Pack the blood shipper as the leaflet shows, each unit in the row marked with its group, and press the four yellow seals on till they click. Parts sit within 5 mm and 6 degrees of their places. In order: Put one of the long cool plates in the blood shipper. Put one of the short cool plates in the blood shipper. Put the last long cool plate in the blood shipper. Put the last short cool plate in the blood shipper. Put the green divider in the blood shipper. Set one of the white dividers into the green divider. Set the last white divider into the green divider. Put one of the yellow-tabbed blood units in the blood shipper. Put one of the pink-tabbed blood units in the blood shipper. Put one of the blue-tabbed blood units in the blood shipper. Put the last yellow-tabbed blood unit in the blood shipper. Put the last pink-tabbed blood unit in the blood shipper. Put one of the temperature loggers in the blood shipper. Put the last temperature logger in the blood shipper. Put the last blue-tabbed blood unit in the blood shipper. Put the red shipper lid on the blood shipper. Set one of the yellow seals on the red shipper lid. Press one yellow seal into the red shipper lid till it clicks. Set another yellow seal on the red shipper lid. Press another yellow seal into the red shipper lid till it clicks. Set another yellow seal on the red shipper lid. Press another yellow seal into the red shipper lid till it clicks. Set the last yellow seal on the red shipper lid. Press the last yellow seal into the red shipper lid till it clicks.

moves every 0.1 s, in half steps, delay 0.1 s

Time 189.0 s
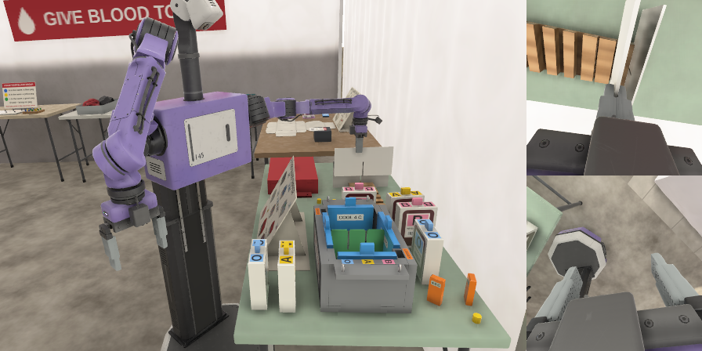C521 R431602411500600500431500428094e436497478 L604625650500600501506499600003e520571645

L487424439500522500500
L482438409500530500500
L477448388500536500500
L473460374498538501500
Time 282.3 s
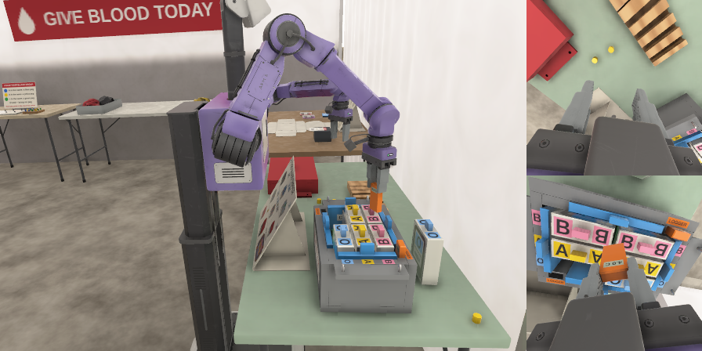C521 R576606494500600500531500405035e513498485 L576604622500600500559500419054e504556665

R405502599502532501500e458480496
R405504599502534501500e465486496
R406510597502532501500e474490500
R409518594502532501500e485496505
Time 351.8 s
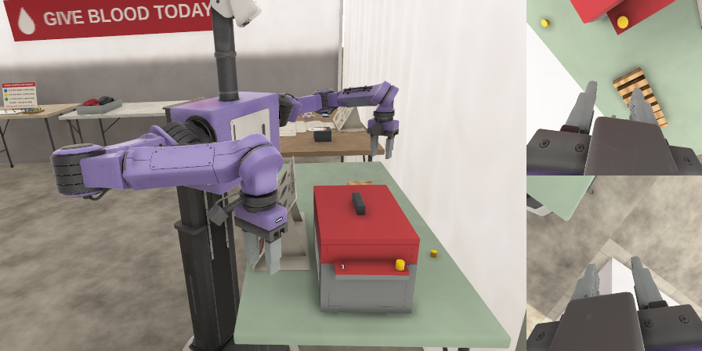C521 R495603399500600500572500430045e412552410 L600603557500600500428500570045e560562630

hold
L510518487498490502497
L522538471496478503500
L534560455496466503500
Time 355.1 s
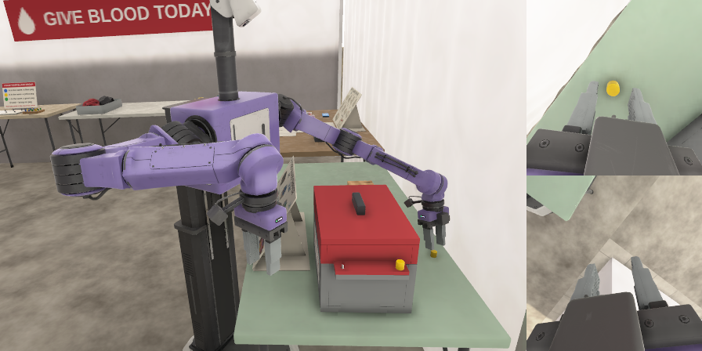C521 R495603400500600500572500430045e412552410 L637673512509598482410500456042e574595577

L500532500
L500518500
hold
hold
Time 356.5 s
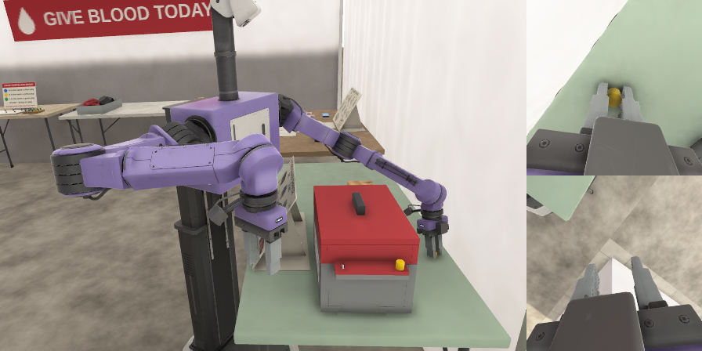C521 R495603399500600500572500430045e412552410 L637678512509598482410500456019e573596574

L498424500e511482537
L500398500e513472541
L500378498e515460540
L500368500e517456534
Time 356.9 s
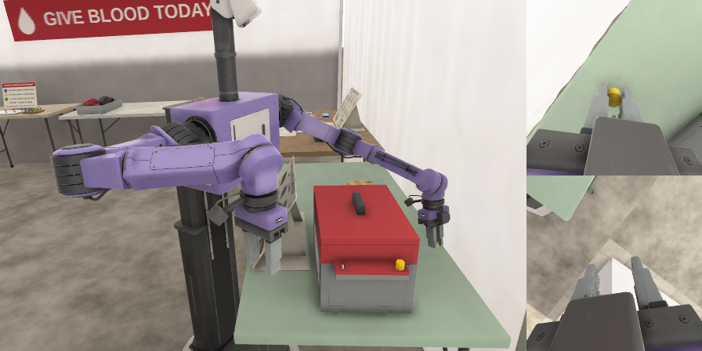C521 R495603399500600500572500430045e412552410 L637667512510598482410501456019e575593580

L498364500e516454530
L498364500e515452522
L498366500e514452514
L500378498e513454506
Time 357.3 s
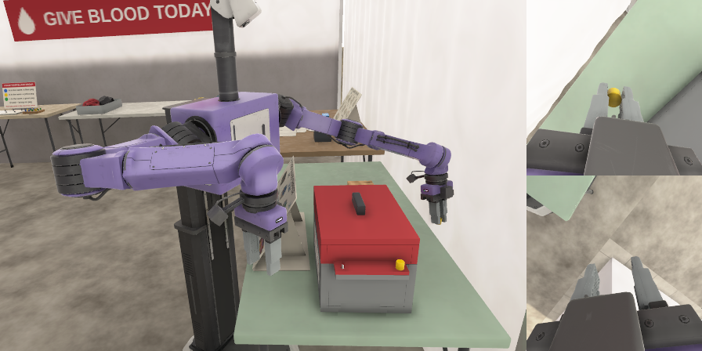C521 R495603399500600500572500430045e412552410 L637644512510598481410501456019e578585586

L496392497e510462503
L484412488500504500500
L469430476500506500500
L444446457500510500500
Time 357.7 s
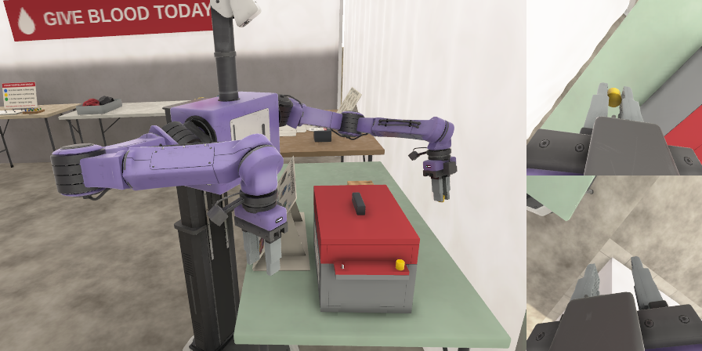C521 R495603399500600500572500430045e412552410 L636625511510598481410501456019e579578587

L421456440500514502500e504490485
L404466428500516502500e503498477
L395478421500518502500
L393484419500518500500
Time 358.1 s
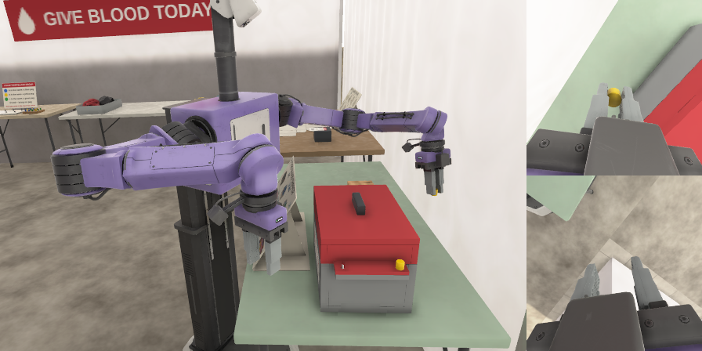C521 R495603400500600500572500430045e412552410 L624616502508598481407500463019e580576586

L392490417500518500500e502500457
L390492418500518500500e501500449
L390494418500518502500e499504444
L390492418498518502500e498500436
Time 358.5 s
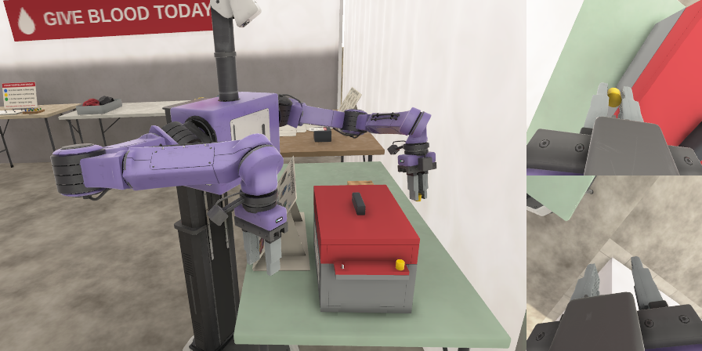C521 R495603400500600500572500430045e412552410 L606614488506598480404501473019e581576579

L390492418498516500500e495498432
L390492418498516500500e491500431
L390494418500516500500e488496423
L392492417500518500500e483494417
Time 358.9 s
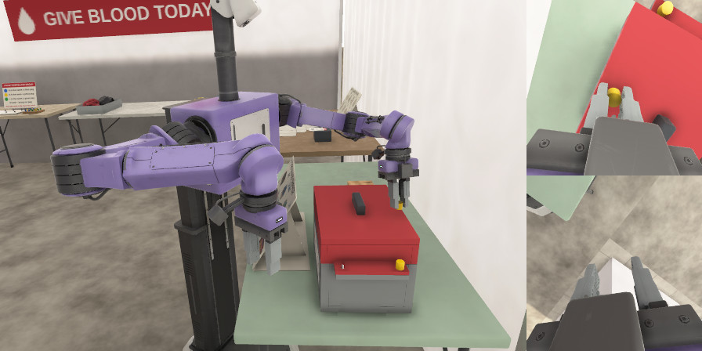C521 R495603399500600500572500430045e412552410 L587613474504598480402501483019e580576567

L392492417500518500500e477496416
L393494419500518500500e470498413
L391498420498518500500e466496414
L393504421498516500500e461498414
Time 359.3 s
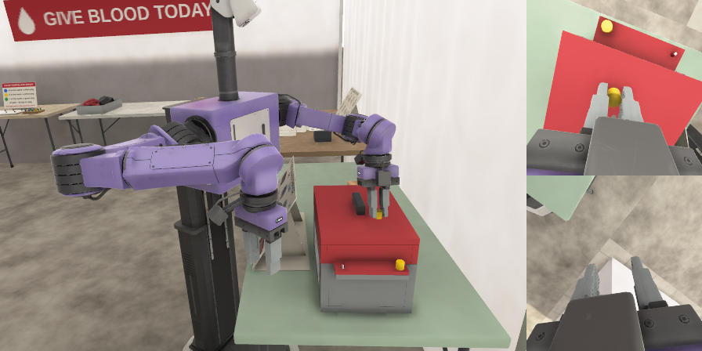C521 R495603399500600500572500430045e412552410 L568612460502598480400501493019e576575553

L397510423498516500500e455502417
L411522433500514500500e454510429
L428536447500512500500
L453552466498508500500
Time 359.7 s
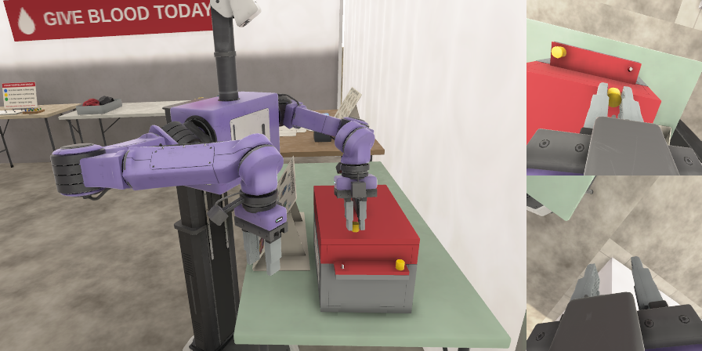C521 R495603399500600500572500430045e412552410 L550613446500598480400501503019e569575538

L475568481498506500500e480534486
L491576493e486542500
L498572498e488540504
L500550500
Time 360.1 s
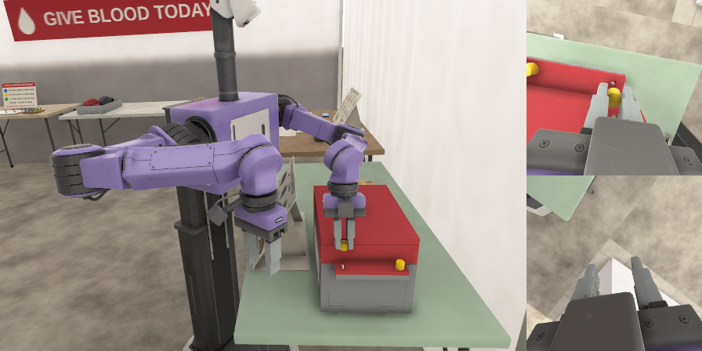C521 R495603399500600500572500430045e412552410 L544624442499598479400500507019e564580534

hold
hold
L500500502
hold
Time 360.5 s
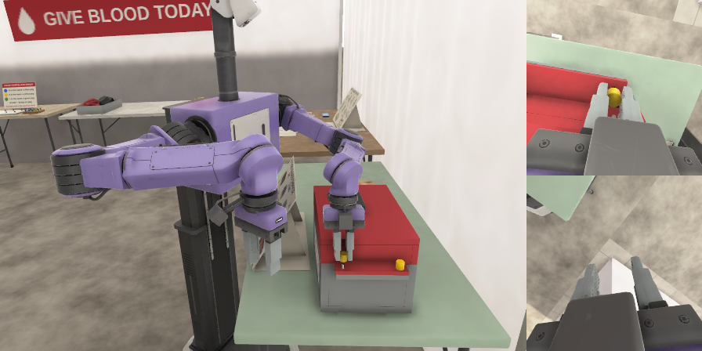C521 R495603399500600500572500430045e412552410 L544630442499598479400501507019e563583535

L500500502
L500508502
L501516504
L501522504
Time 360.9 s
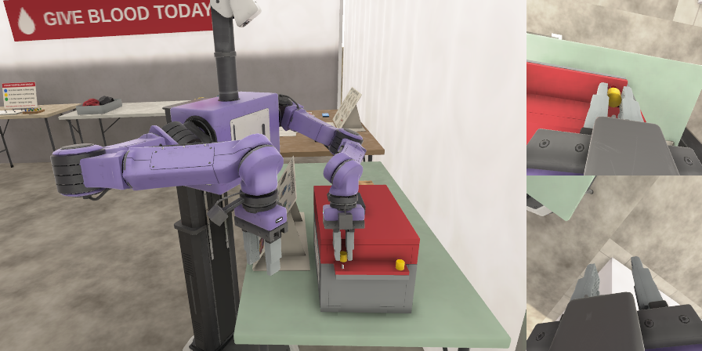C521 R495603399500600500572500430045e412552410 L544630442499598479400501507019e564583535

L500522502
L500520502
L500516500500500502500
L498516502
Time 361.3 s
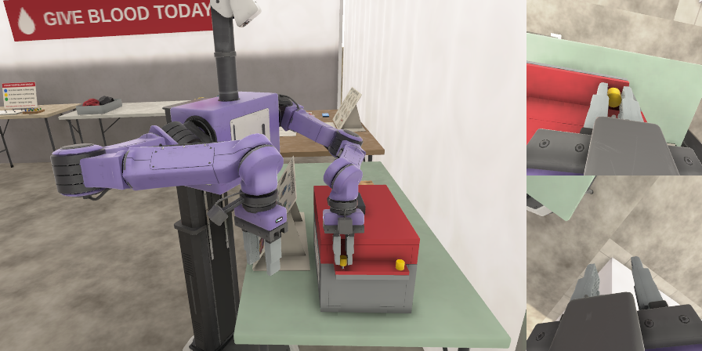C521 R495603399500600500572500430045e412552410 L544633442499598479400501507019e563584535

hold
hold
hold
hold
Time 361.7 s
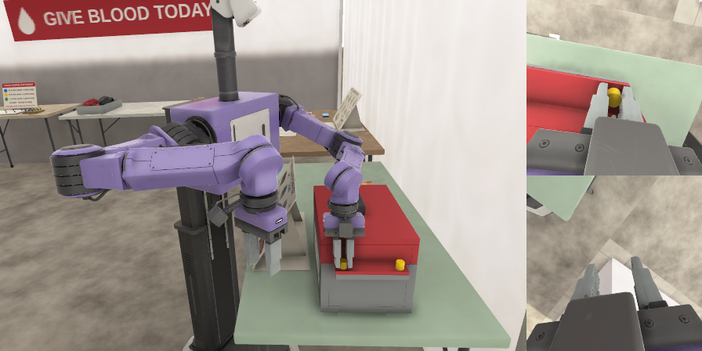C521 R495604399500600500572500430045e412552410 L544635442498598479400500507019e563585536

L499498504502500500512
hold
hold
hold
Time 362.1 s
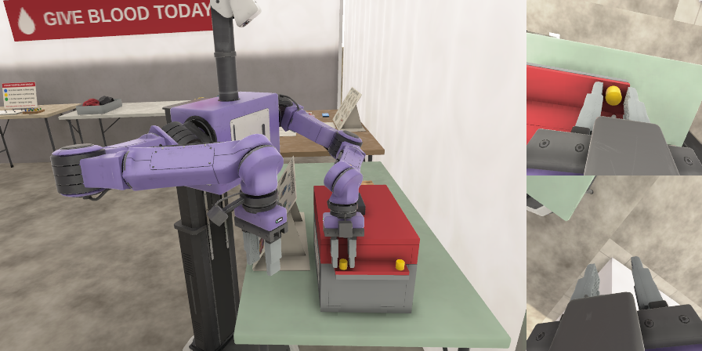C521 R495603399500600500572500430045e412552410 L544635442498598479400500507031e563585535

L500498500
L500488500e500500500
L500476500e500496498
L500470498
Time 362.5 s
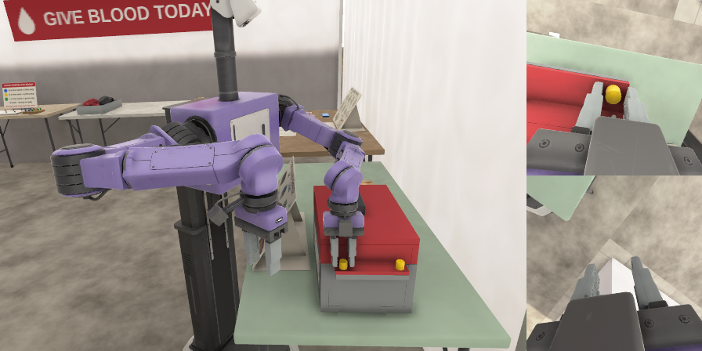C521 R495603399500600500572500430045e412552410 L544634442498598480400500507031e563585535

L499472496
L499480492
L496490488
hold
